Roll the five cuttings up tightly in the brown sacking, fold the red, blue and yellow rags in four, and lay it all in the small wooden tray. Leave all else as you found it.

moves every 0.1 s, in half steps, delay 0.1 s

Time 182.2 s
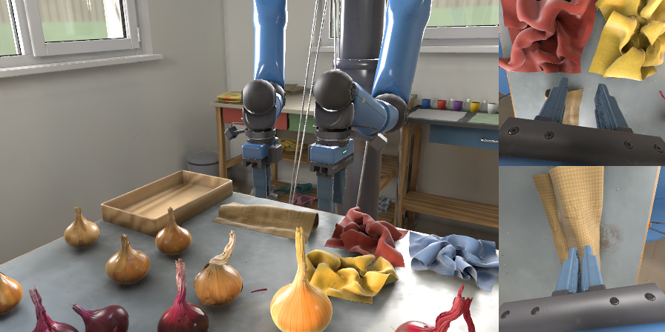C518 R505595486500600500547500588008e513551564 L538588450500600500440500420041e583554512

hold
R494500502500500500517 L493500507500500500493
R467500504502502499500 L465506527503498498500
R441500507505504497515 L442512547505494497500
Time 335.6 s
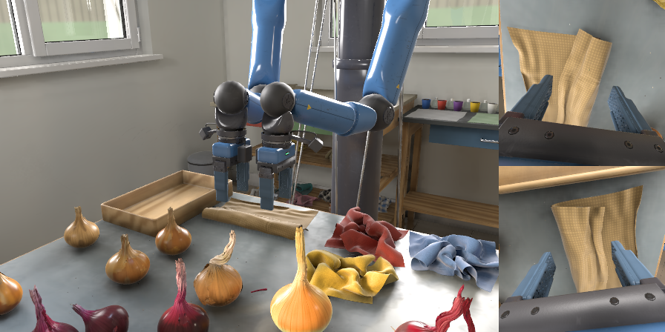C518 R486596490497600495550505586081e508552569 L512596476498600495450495414081e578555522

R487510484507500496500 L489510483508500497500
R493506490 L493506490
hold
L501500502
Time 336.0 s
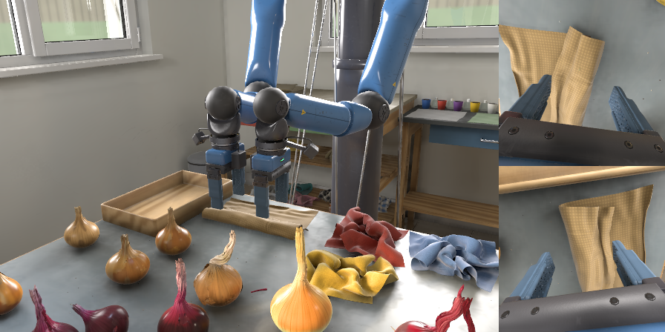C518 R484598487500600500550500587084e506550564 L510598472500600500450500414084e574553518

hold
hold
hold
R508504512497500502494 L507502510497500502494
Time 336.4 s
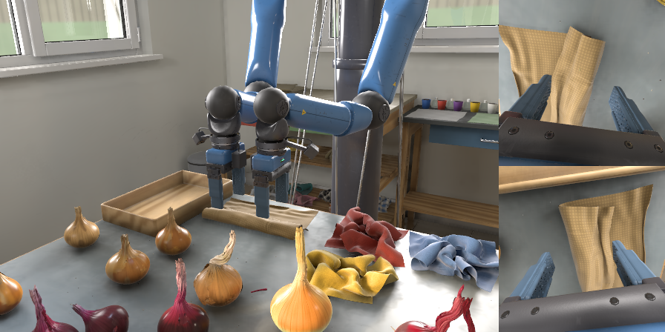C518 R484598487500600500550500587084e506550564 L510598473500600500450500414084e574553518

R518506524493500504500 L515504524494500502500
R521506529492500505500 L518506529492500503500
R520504527492500505494 L516506525492500505500
R518508524492500505500 L514508522493500504494
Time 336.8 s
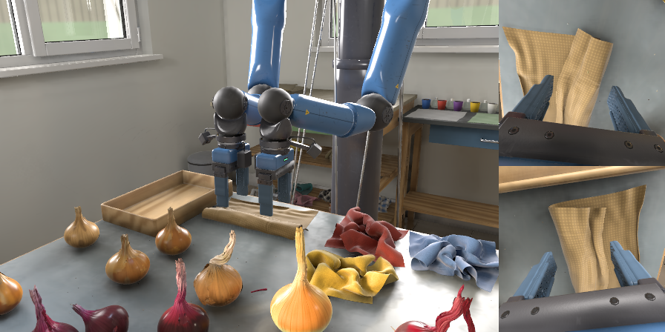C518 R487599491497600495550505587078e508553570 L512599476498600496450496414078e578555523

R514510522492500505494 L511510521493500504500
R512510518493500504500 L511510517493500504494
R511510514493500504494 L509508513493500504500
R509510511492500505500 L507510510493500504494
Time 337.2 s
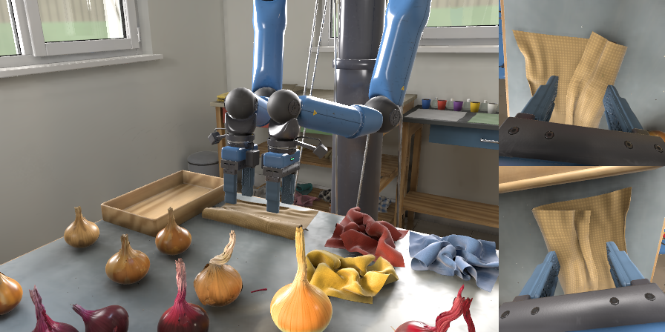C518 R491601496493599489550513586068e512556579 L515601481494599491450489414066e585558528

R504510507491500504494 L504512507493500504500
R502512503 L502512503497500502494
R501516502498500501494 L501514502
R500520500 L500518500500500500494
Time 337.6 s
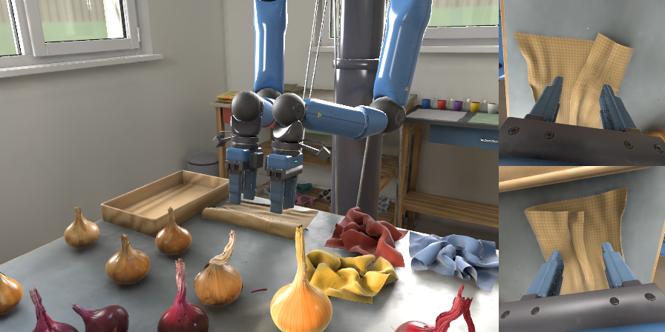C518 R492604498491598483549519585056e513558585 L516604483492599486450484415054e589559531

R500520500500500500494 L500520500
R500518500 L500520500500500500494
R500518500500500500494 L500518500
R500516500 L500516500498500501494
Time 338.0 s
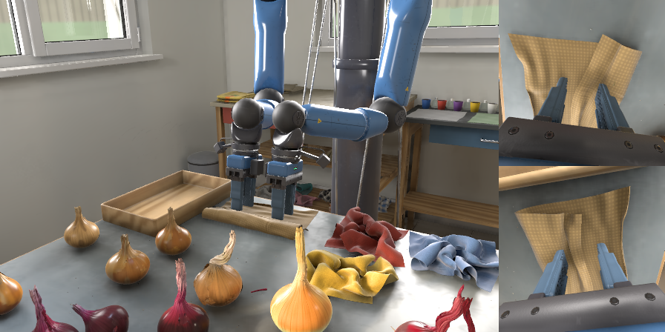C518 R492608498491598484549519585044e513558586 L516608483492599486450484415042e589559531

R500514500500500500494 L500514500
R501512502 L500510500500500500494
R500514500500500500494 L500512500
R499514498502500499500 L499510498502500499500
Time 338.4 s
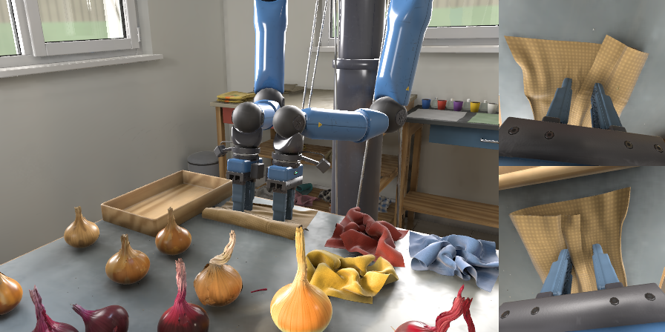C518 R492610498490598483549519585032e513558586 L516610483491599486450483415030e589559531

R497512495503500498504 L498510497503500498503
R497512495503500498500
R495512496503500498506 L497510495502500499505
R495512496 L498510494502500499500
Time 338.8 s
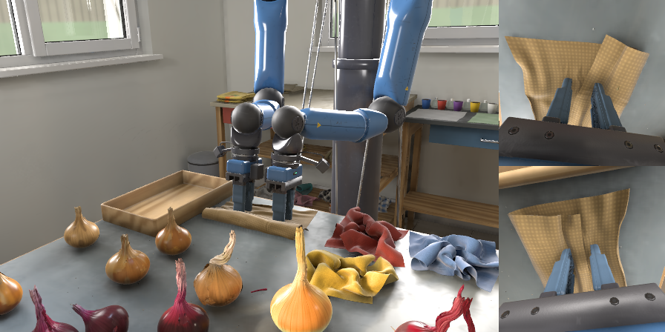C518 R492610498492599486549517585026e513558584 L516610483492599487450485415030e588559531

R496512498503500498504 L500510496502498499503
L500510496
R496512498502500499500 L498510497502500499500
R495512496502500499500 L498510497
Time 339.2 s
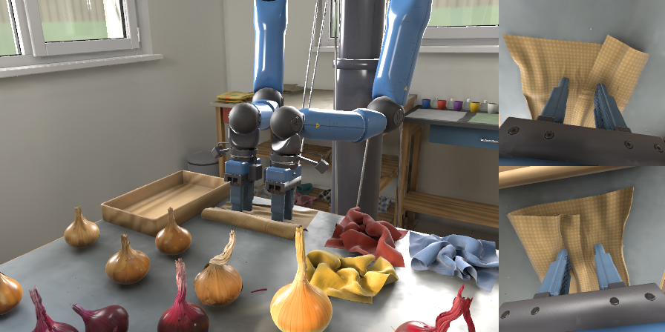C518 R491610497493599488549514586036e512557582 L515610482493599489450487414038e587558530

R495512496502500499505 L497510495502500499505
R497512495
R498512497502500499503 L500510496
R495512496 L498510494500500500500
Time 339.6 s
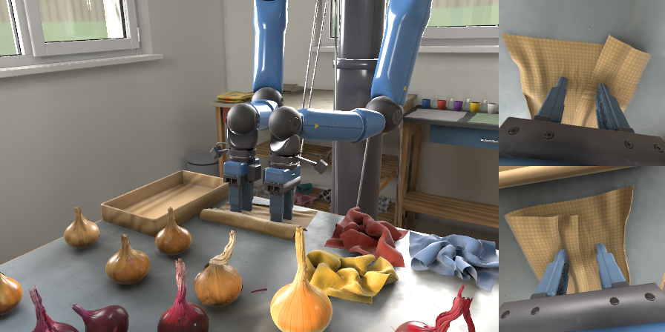C518 R491610496494599490550512586041e512557580 L515611482494599490450489414043e586558529

R495512496500500500504 L497510495502500499505
hold
R496512498500500500500 L500510496
hold
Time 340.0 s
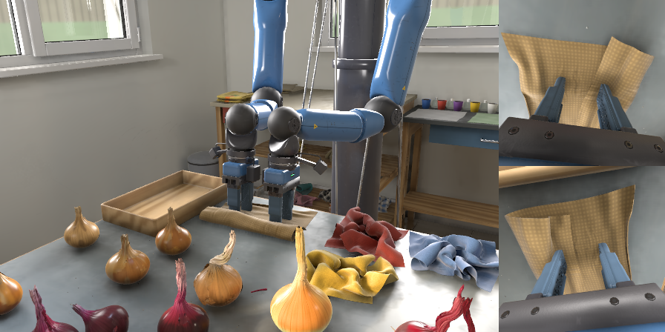C518 R491610496495599491550511586048e511556579 L515611481495599491450490414047e585558528

hold
hold
R498508497498498501497 L499506498500496500500
R499504498498494501508 L499502498500492500497
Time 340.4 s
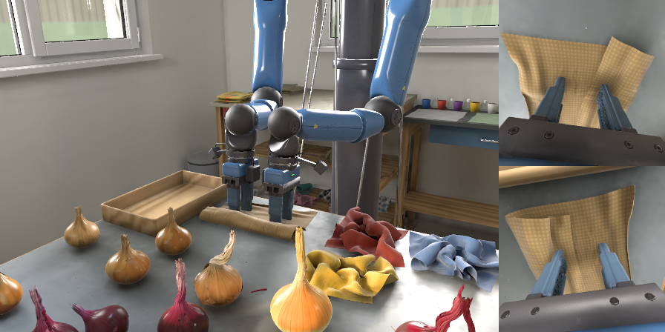C518 R491610496495599491550510586048e511556578 L515611481495599491451490414047e585558528

R500498500498490501500 L500496500500492500500
R501490502500490500497 L501488502500492500495
R503478508 L504480507
R506472513500498500495 L506474513502498499500
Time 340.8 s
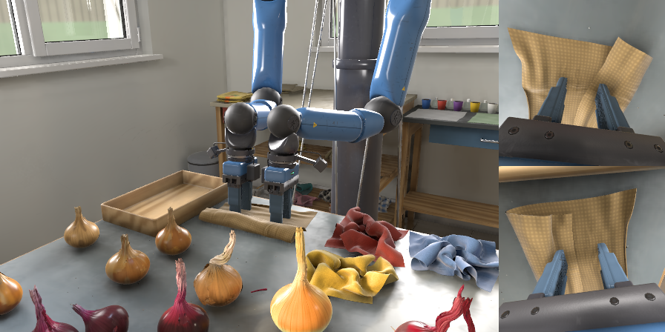C518 R491609496496600491544510589046e511556579 L515609481495599491456490411043e585558528

R508474516502500499500 L507476519
R507478519502500499497 L509480521502500499495
R506486520503500501500 L510488520503500498500
R507492519504500500500 L509496521503500498500
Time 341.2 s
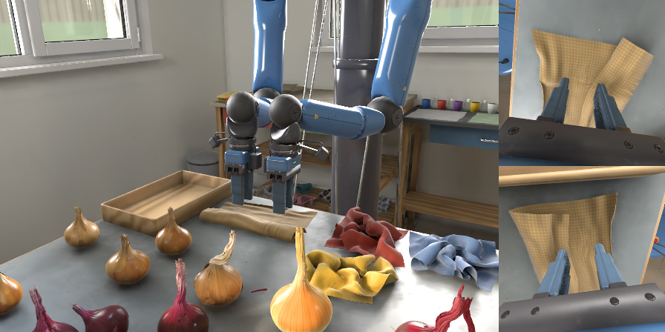C518 R492603500496600492544509589037e512557581 L517604485496600492456491411038e587558530

R509496521503500498500 L510498522503500498500
R508498523503500498495 L511498524503500498495
R506498525503500498500 L509500525503500498500
R506498525503500498500 L510500527
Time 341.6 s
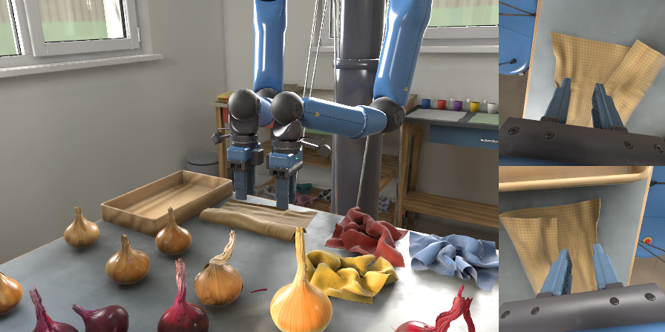C518 R494603505497600495544506590032e513558584 L519603490498600495456494410033e589559531

R507500526 L510500527504500500500
R506500525502500499500 L510500527
R504500514502500499500 L506500517502500499500
R500500504502500499497 L503500505502500499497
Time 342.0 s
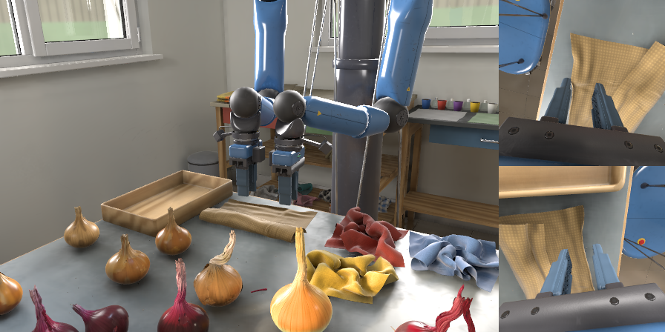C518 R495602510498600496544504590032e514559588 L521603496498600497456496410033e591559533

hold
R500500500 L499500498
hold
hold
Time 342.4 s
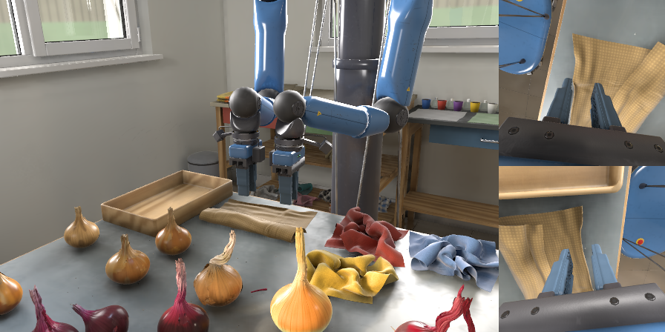C518 R495602510499600497544504590029e514559588 L521603496498600498456497410030e592559533

hold
R502506499 L502504496
R501512497502500499500 L505510492502500499500
R501512497504500500500 L506512491
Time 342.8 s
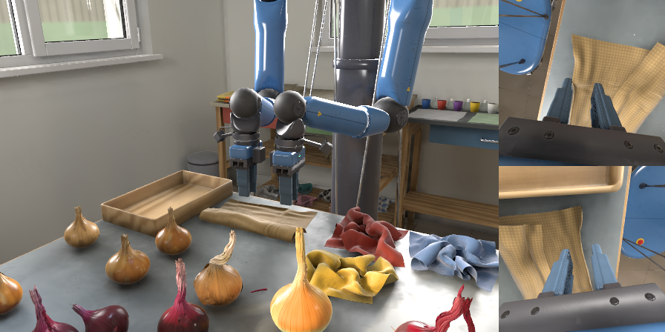C518 R495603510499600497544503590029e514559589 L521604495499600498456497410030e592559533

R502512496 L506512491502500499500
R503512498502500499500 L507512493503500498500
R502512499503500498497 L506512494
R502512499 L502512496
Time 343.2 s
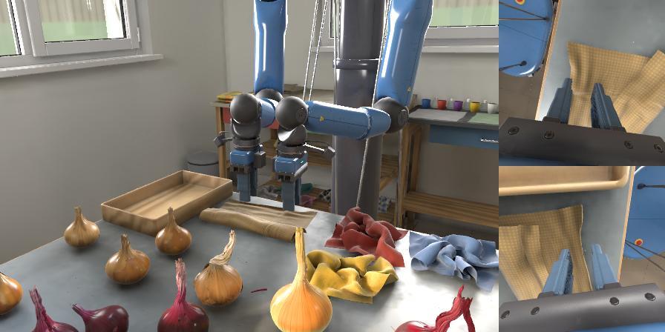C518 R496606509499600499544501590029e513558587 L523607493500600500456500410030e591559533

R500512500 L502512499
R500512500 L500512500
R500512500 L500514500
R500512500 L500514500
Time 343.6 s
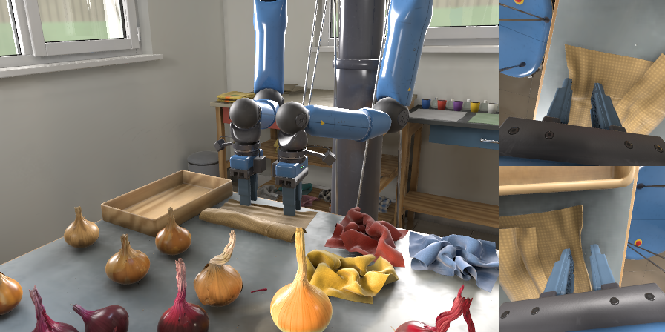C518 R496609509500600500544500590026e513558587 L523610493500600500456500410030e592559533

R500512500500500500494 L500512500500500500494
hold
R499502498500500500494 L501504502
L501504502500500500494
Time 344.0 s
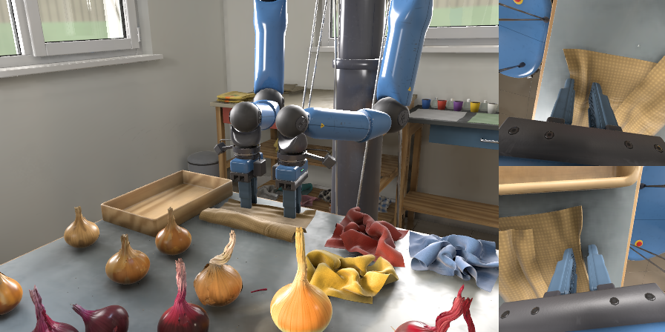C518 R496611509500600500544500590015e513558587 L523611493500600500456500410024e592559533

R499500498500500500495
R499498498 L501502502500500500494
R498498497500500500497
L501502502500500500496
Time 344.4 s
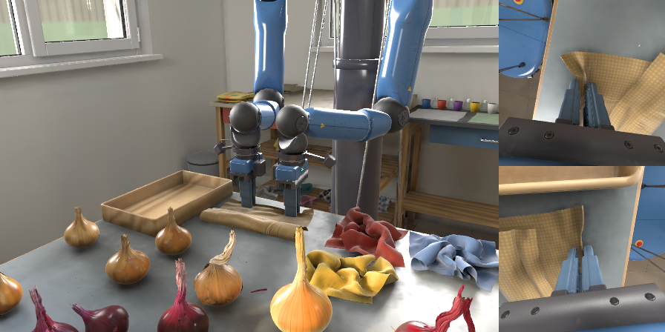C518 R496611509500600500544500590003e513558586 L523611493500600500456500410012e592559533

R500500500500500500497
L501502502500500500497
hold
R500500500500500500504
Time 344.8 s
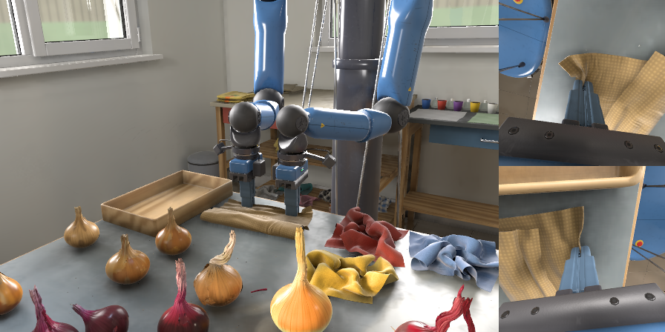C518 R495611509500600500544500590002e513558586 L523611493500600500456500410002e592559533

hold
R500498500
R502490499498500501500 L502490499500502500500
R501478497497502502500 L502478499498502501500
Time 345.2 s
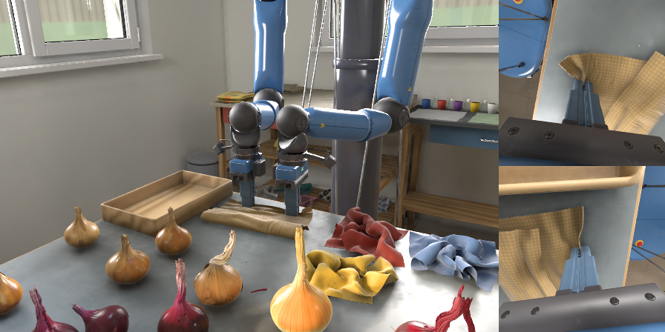C518 R495610509500600500544500590002e513558586 L523611493500600500456500410002e592559533

R500472496496502500500 L501472497497502502500
R500472496496502500500 L500470496496502500500
R498472494497502502500 L498470494496502500500
R498474494497500502500 L497470492495502503500
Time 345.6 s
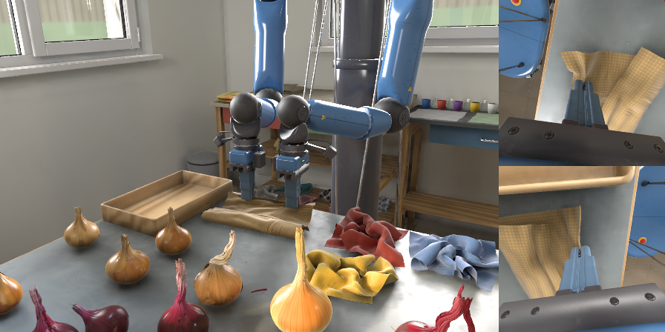C518 R495605508499600497545504589002e513558587 L523605492499600497455497411002e592559533

R496472491495500503500 L496470491495502503500
R495470484493502504500 L494468487495502503500
R493468481493504504500 L491468482493502504500
R489468479493502504500 L490470478492502503500
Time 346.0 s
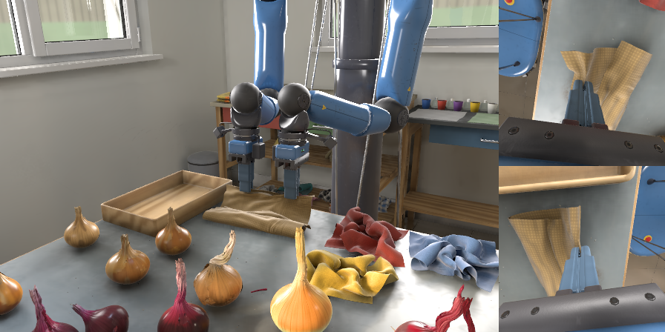C518 R494598505496600493546508588002e513558586 L522598490496600493453492412002e591559533

R488472477493502504500 L489472476492502503500
R488478477495502503500 L487476475495502503500
R488482477497502502500 L486482478497502502500
R486486478 L488488477
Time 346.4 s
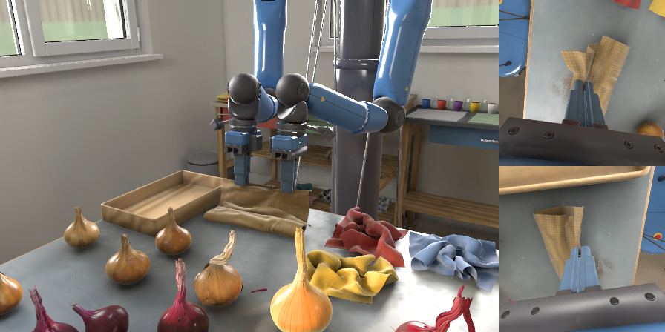C518 R492592500493599488547514587002e512557582 L519592484493599489452487413002e589559531

R486488478500502500500 L488490477500502500500
R486490478 L486488478
R486492478502502499500 L487490480502502499500
R486492478 L488492477
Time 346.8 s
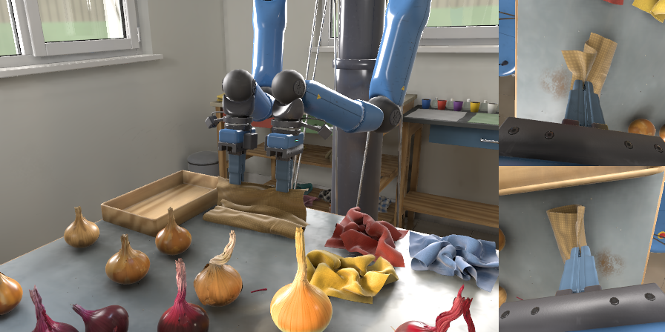C518 R489590495493599489548513587002e511555576 L516590479493599489451487414002e584557527

R488494477500502500500 L488494477500502500500
R489496479500502500500 L486496478500502500500
R489498479502502499500 L487500480502502499500
R488502477503502498500 L486500478503502498500
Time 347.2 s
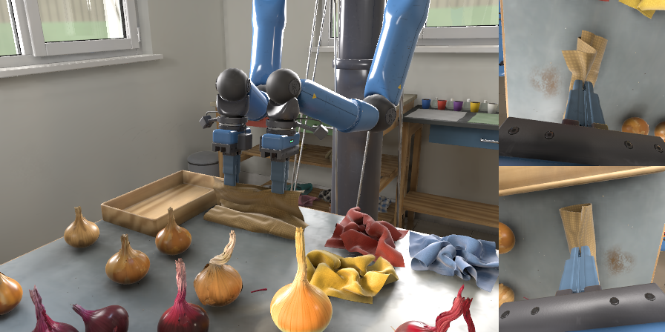C518 R486589490494599490550512586002e509553571 L513589474494599490450488414002e580556524

R485504476503502498500 L488504477505502497500
R486506478505502497500 L488506477505502497500
R487508480505502497500 L488508477503502498500
R489508479503502498500 L489508479503502498500
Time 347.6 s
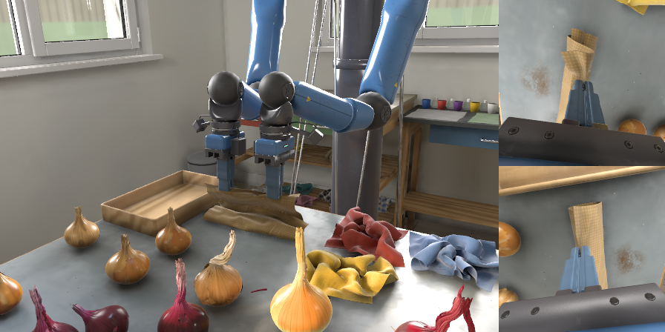C518 R483590485496600494551508586002e506550564 L510590469496600494448493415002e575553519

R490508480503502498500 L488508482505502497500
R489508483505502497500 L489508483505502497500
R490510485505502497500 L492510484503502498500
R493512485505502497500 L493512485505502497500
